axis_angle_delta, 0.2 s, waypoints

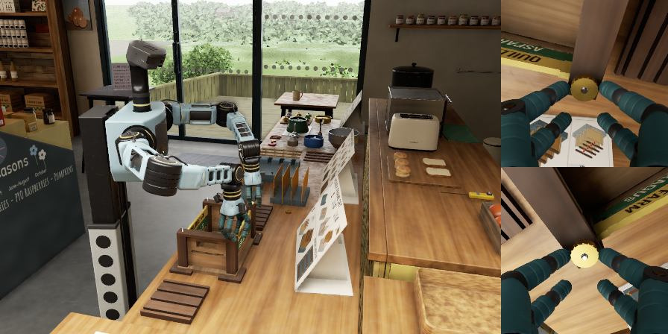R 396 -246 951, 6 -6 -100, 70 71 0, 26, tips 18 -21 131, 19 22 131, -19 21 131, -19 -22 131. L 464 19 951, 9 0 -100, 3 100 0, 27, tips 19 22 131, 19 -22 131, -19 -22 131, -19 22 131. Base. Camera 449 -1539 1676, 0 94 -35, 100 0 0

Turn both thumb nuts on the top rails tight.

right position: -0.4 -0.3 0.0; rotation: 0.00 0.01 -1.00 16.2; gripper: 1.9; thumb: 0.0 0.4 0.0; index: 0.0 -0.3 0.0; middle: 0.0 -0.4 0.0; ring: 0.0 0.4 0.0
left position: -0.1 -0.5 0.0; rotation: 0.00 0.00 -1.00 16.0; gripper: 2.0; thumb: 0.0 -0.3 0.0; index: 0.0 0.3 0.0; middle: 0.0 0.3 0.0; ring: 0.0 -0.3 0.0
base: 0.0 0.0 0.0
